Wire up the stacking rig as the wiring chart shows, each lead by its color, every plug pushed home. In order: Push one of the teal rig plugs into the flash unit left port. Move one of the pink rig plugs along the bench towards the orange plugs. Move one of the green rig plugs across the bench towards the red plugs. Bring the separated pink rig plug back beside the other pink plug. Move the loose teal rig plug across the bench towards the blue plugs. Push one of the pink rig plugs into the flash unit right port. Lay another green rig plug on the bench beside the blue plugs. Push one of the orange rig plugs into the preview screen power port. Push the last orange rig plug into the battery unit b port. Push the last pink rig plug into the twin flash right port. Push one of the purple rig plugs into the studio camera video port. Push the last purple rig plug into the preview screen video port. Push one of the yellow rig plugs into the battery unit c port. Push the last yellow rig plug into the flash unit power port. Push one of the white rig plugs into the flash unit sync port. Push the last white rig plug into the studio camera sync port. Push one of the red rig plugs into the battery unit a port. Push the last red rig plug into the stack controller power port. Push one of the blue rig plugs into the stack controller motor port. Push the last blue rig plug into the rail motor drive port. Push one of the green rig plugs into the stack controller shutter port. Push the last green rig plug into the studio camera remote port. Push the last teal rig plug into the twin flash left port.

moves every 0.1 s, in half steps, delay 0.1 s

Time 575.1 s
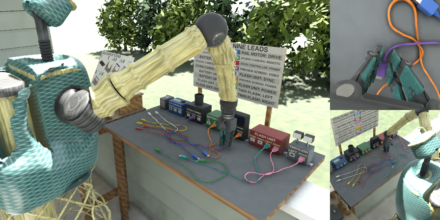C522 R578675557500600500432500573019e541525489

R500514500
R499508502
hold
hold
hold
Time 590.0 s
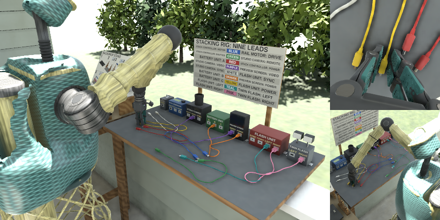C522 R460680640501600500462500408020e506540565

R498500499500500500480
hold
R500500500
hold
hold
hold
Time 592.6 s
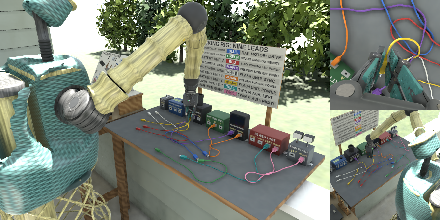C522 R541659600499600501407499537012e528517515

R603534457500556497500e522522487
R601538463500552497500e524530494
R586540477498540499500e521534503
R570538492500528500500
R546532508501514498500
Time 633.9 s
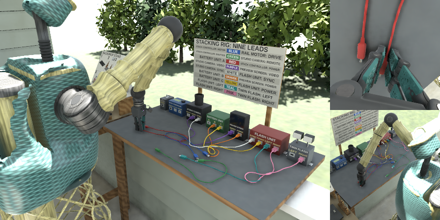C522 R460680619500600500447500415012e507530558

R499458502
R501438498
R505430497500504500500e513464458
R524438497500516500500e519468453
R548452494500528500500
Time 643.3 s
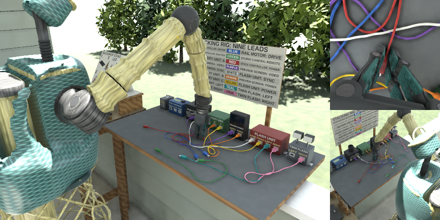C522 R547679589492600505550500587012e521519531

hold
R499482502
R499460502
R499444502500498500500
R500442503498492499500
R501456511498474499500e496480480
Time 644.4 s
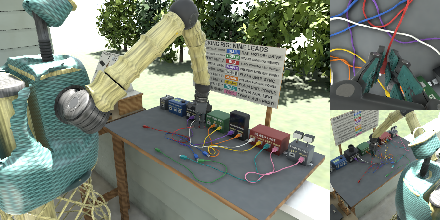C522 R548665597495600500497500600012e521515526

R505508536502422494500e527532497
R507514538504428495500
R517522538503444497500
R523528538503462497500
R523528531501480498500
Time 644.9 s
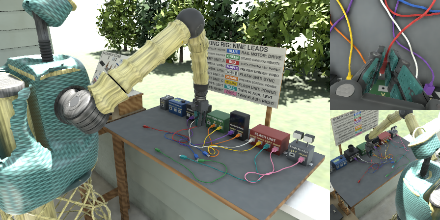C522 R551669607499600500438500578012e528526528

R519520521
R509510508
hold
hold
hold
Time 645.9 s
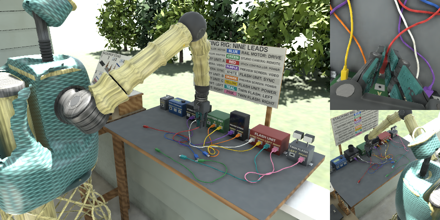C522 R550669602500600500434500575012e528522522

R486526440e504490480
R490532462e505504497
R495530485e505512507
R498522496e502512510
R498518499e503510508
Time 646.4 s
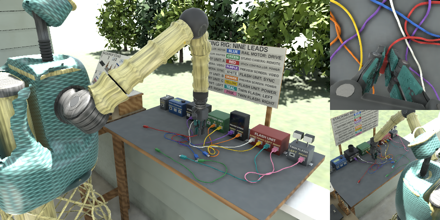C522 R547676591500600500434500575012e529522521

R498516499
R500514500
R500508500
hold
hold
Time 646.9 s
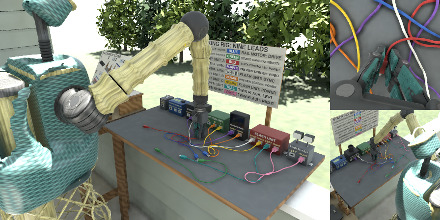C522 R548679591500600500434500575012e530524523

hold
hold
R500500500500500500511
R500498500
R500496500
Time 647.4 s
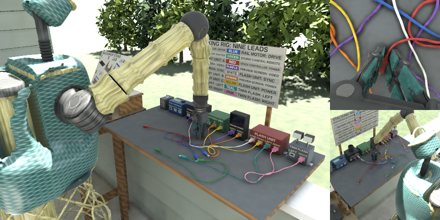C522 R548679591500600500434500575023e530524522

R500492500
R500478500
R497462500500500500512
R497456500
R500460500
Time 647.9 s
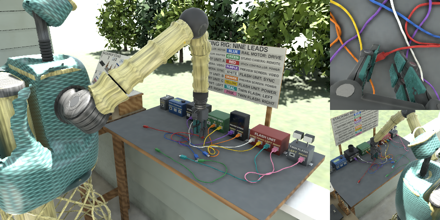C522 R547672591500600500434500575035e528520519

R502478501
R500492500
hold
hold
hold
hold
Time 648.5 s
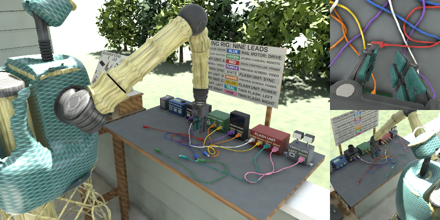C522 R548669591500600500434500575035e528518518

R509496508
R518492516
R520498517e510514498
R515506513e510516501
R509506508e505510504
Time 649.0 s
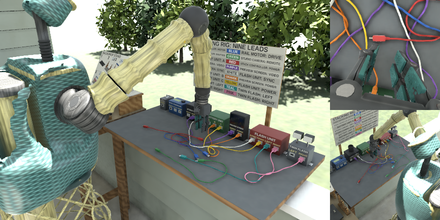C522 R551669594500600500434500575035e529521518

Re500502503
hold
hold
R497498497500514500500
R495498496500530500500
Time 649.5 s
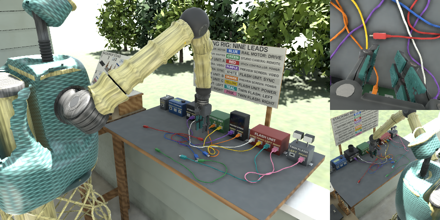C522 R552669594500600500437500578035e529520519

R491496492500548500500
R489494488500564500500e468474525
R489494488501576498500e460470531
R488496487498582499500e456472536
R486496485500582500500
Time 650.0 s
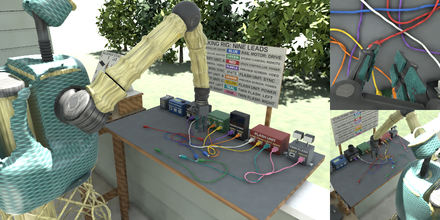C522 R549668591500600500493500600035e520514526

R486496485500580500500
R487498484500572500500
R488500487500558500500
R491504489500540500500
R491508489499524502500
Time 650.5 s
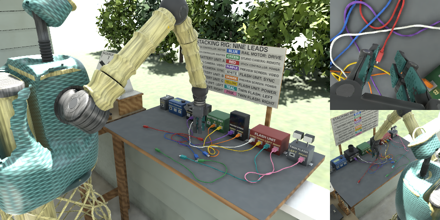C522 R546668587500600501551499586035e510509534

R494506492
R497502497500502500500
hold
hold
hold
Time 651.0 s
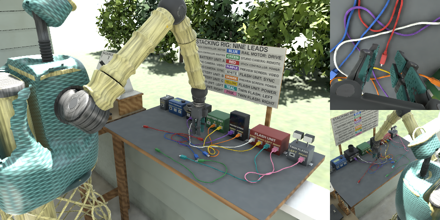C522 R545669586500600500555500583035e509509535

hold
R499500502
hold
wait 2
R501510498503498505492
R504522498506498511500
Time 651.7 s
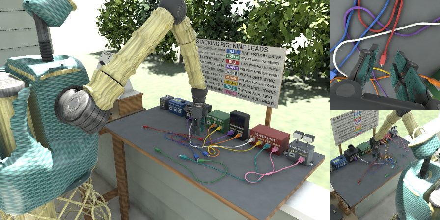C522 R545670587498600501555500584032e511510534

R507530495506498511500e558532460
R505528497506498508500e545528473
R497522500e525520490
R496516502
R499516502
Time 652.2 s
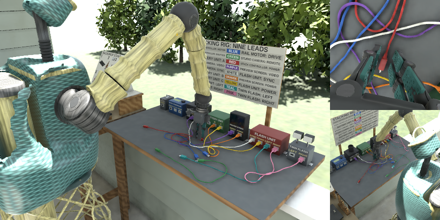C522 R545677586492600505554500584027e521516529

R500516500
R500510500
R499504502
hold
R497500500500500500473
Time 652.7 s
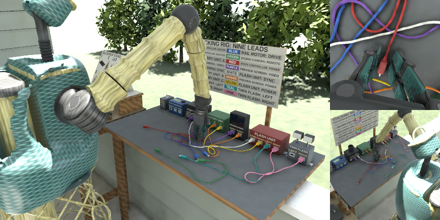C522 R546679586492600505554500584027e521518530

hold
hold
R500498500
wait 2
R500500500
hold
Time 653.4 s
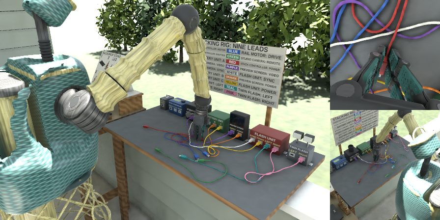C522 R546679586492600505554500584012e521518530

hold
R500480500
R500458500
R499444502500498500500
R498444506500490500500
R501456514498470499500
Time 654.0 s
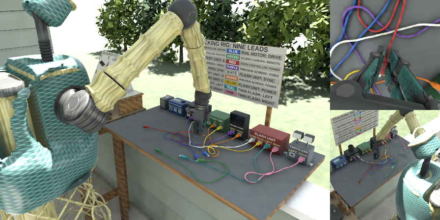C522 R545669587492600505551499586012e518511526

R505474525497450497500
R504488535498434496500e517516496
R506494539500424494500e522524496
R507498541500420494500e521526500
R504502541500418494500e523530504
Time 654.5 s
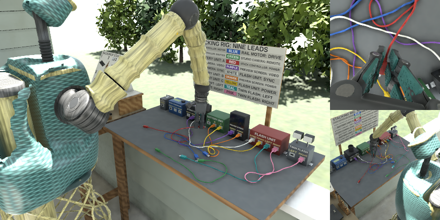C522 R547665596495600500490500600012e522515525

R506508545502420494500e526532504
R509514545502426494500e526536504
R517524541504440495500
R524530539503460497500
R525528532501480498500
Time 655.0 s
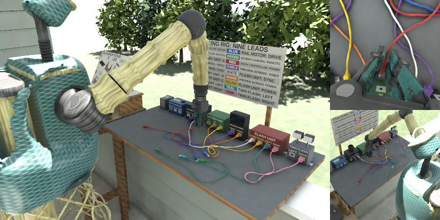C522 R551670607500600499435500576012e529526527

R517520523501494498500
R509510511
hold
hold
hold
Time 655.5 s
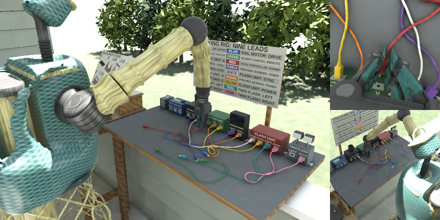C522 R554673610500600500433500574012e530529529

R492488491
R484476476
R479478450
R478490431
R484510430e507480461
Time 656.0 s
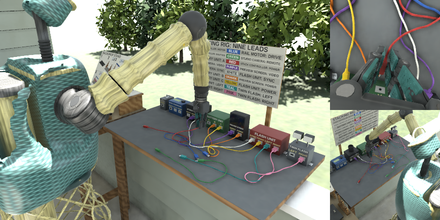C522 R550669601501600501433500574012e528522523

R487526441
R492534464
R495530485
R495522496
R498516499
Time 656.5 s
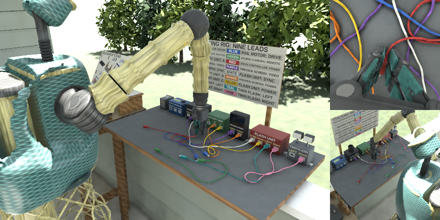C522 R548677592500600500433500574012e530523521

R500514500
R500514500
R500510500
hold
hold
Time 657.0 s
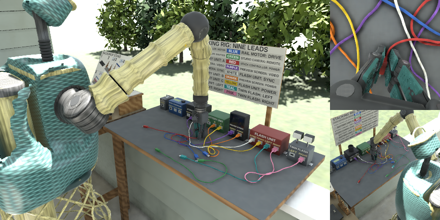C522 R548680592500600500433500574012e530525523

hold
R499500502500498500511
hold
hold
hold
R500498500
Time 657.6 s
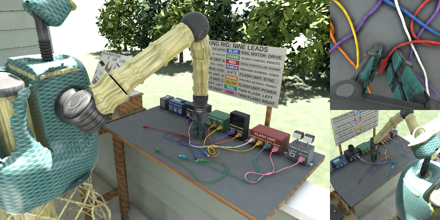C522 R548680592500600500432500574023e530525523

R500496500
R500486500
R498466499
R497454500500500500512
R499454502
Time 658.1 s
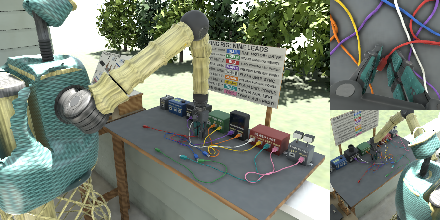C522 R548675592500600500432500574023e529521520

R499468502e500488479
R500486500e503496484
Re501500496
hold
hold
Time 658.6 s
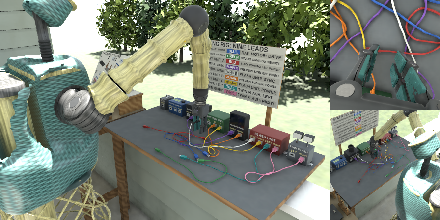C522 R548669592500600500432500574035e529519517

hold
hold
R500498500500514500500
R500498500500530500500
R500496500500548500500
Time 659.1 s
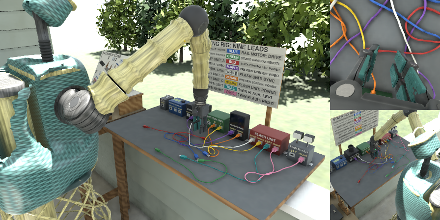C522 R548669592500600500438500579035e527518519

R500496500500566500500
R501494498500576500500
R501494498500582500500e464480535
R500494497500584500500
R501498496500580500500
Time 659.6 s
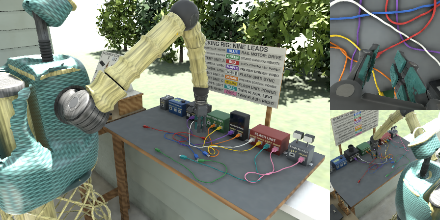C522 R548668591500600500500500600035e518512528

R502500494500570500500
R504500495500558500500e476494524
R504504493500540500500
R505506491498522499500
R502504494498510499500
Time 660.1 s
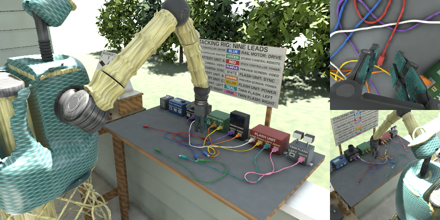C522 R549669590500600500552500585035e512511535

hold
hold
R500500500
R500504500500500500488
R500516500
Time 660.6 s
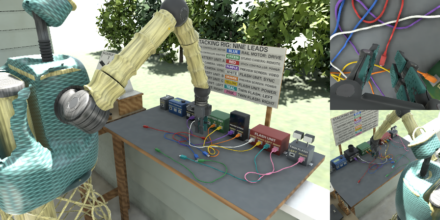C522 R549669589500600500554500584035e511511535

R503528500
R503530500
R500526500
R499520502
R499516502
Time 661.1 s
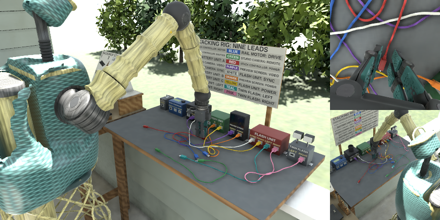C522 R550676589500600500554500584023e514516538

R500516500e511512499
R500516500e511512499
R498510499e504508501
R498504499500502500500e502502501
hold
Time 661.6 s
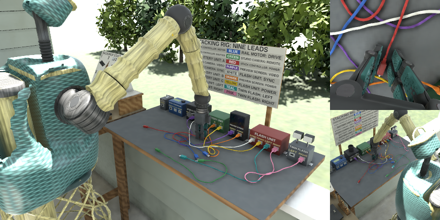C522 R550680589500600500555500584023e515518539

hold
R500502500500500500477
hold
hold
hold
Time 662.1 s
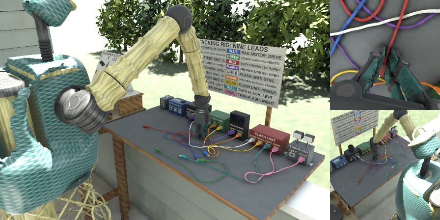C522 R550680589500600500555500583012e515519539

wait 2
R488494508
R478484513
R484470510
R493458505500498500500
R500450503502496501500
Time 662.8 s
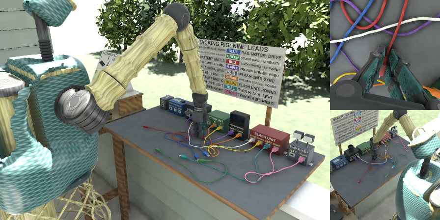C522 R547675591500600500555500584012e512514539

R502450504500488500500
R499460510500468500500
R499476520500448500500
R502490525500434500500
R502498528500424500500e540522472
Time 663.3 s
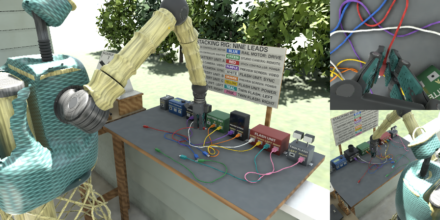C522 R547665594500600500528500596012e514511532

R501500530500418500500e545528470
R502502528500418500500e542532476
R504508530500420500500e541536480
R507512532500426500500e539540486
R514522533500442500500e537546497
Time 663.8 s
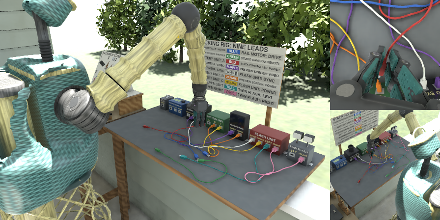C522 R548666602500600500454500589012e525520526

R521528534501460498500e532548506
R522528530501478498500e521540513
R519522521
R511510509
hold
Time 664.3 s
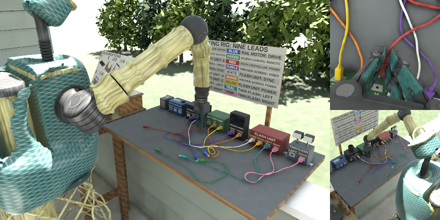C522 R553673610500600500432500574012e530529528

R500498500
hold
R500500503
R505498510
R510498516
